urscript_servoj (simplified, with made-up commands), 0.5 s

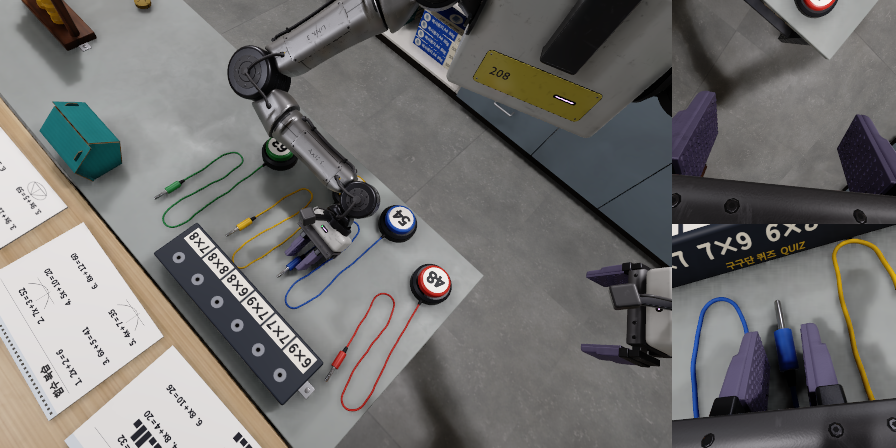R joints 35 48 -74 120 -10 -92 -82, 472 -270 25, 74 -39 -54, -47 -88 0, 28. L joints 72 45 -54 116 -83 100 -14, 454 170 291, -5 -31 -95, -99 -11 8, 94. Torso joints 491. Base. Camera 728 -180 775, -43 -6 -90, -40 91 13
right: servoj([0.6191, 0.8414, -1.2924, 2.0892, -0.1741, -1.6101, -1.4260])
right: rq_move(180)
left: servoj([1.2491, 0.7810, -0.9500, 2.0184, -1.4481, 1.7455, -0.2424])
left: rq_move(0)
set_torso([0.491])
set_base([0.000, 0.000, 0.0000])

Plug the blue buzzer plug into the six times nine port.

right: servoj([0.6158, 0.8389, -1.2952, 2.0838, -0.1797, -1.6072, -1.4224])
right: rq_move(255)
